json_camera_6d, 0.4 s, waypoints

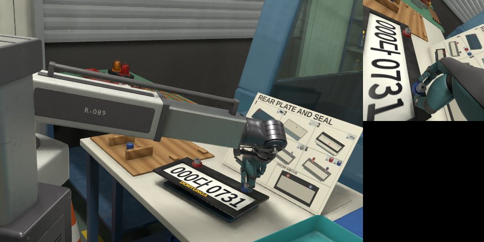R 202 190 1201, -6 94 33, -7 -33 94, 31, tips 15 24 122, 24 71 123, 6 71 123, -9 31 79, -18 32 70. Base. Camera 1444, 8 -94 -34
{"arm": {"position": [0.202, 0.190, 1.201], "rotation": [-0.996, -0.034, -0.087, -0.070, -0.334, 0.940], "gripper": 0.031, "thumb": [0.015, 0.024, 0.122], "index": [0.024, 0.071, 0.123], "middle": [0.006, 0.071, 0.123], "ring": [-0.009, 0.031, 0.079], "little": [-0.018, 0.032, 0.070]}, "base": [0.000, 0.000, 0.000]}

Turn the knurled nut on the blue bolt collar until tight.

{"arm": {"position": [0.203, 0.189, 1.203], "rotation": [-0.589, 0.233, -0.774, -0.805, -0.258, 0.534], "gripper": 0.031, "thumb": [0.015, 0.024, 0.122], "index": [0.024, 0.070, 0.123], "middle": [0.006, 0.071, 0.123], "ring": [-0.008, 0.031, 0.077], "little": [-0.018, 0.032, 0.070]}, "base": [0.000, 0.000, 0.000]}
